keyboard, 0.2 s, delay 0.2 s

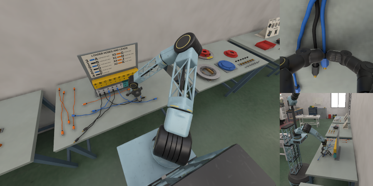R -20 905 658, 13 99 12, -41 -6 91, 3, tips 0 -17 157, 30 119 161, 0 9 159, -30 119 162. Base. Camera 914, 0 78 62, 100 0 0

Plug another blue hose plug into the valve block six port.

> r12 x3 thumb 0 2 -1 index 0 -5 3 middle 0 -2 -1 ring 0 -5 2
